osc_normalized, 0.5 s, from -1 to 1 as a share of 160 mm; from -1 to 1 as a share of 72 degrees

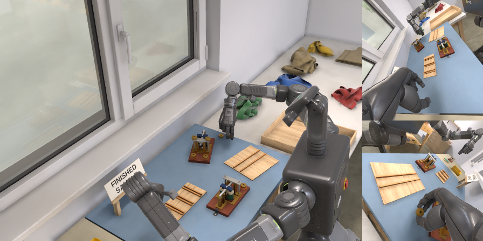R 473 -302 62, 0 0 -100, -24 97 0, 16, tips 14 29 125, 25 62 126, 5 59 125, -10 42 56, -22 42 51. L 449 378 193, 0 -1 -100, -26 97 -1, 17, tips 15 -24 124, 15 -69 126, 7 -43 74, -10 -40 66, -21 -40 59. Base. Camera -118 1156 1167, 43 -72 -54, -87 -49 -4

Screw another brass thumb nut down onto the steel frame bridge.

[-0.186, 0.531, 0.122, -0.004, 0.001, 0.269, 0.98, 0.000, 0.000, 0.000, 0.000, 0.000, 0.000, 0.000, 0.000, 0.000, 0.000, 0.000, 0.000, 0.000, 0.000, 0.000, 0.000, 0.002, -0.001, 0.000, 0.000, 0.000, 0.65, 0.000, 0.000, 0.000, 0.000, 0.000, 0.000, 0.000, 0.000, 0.000, 0.000, 0.000, 0.000, 0.000, 0.000, 0.000, 0.000, 0.000, 0.000]
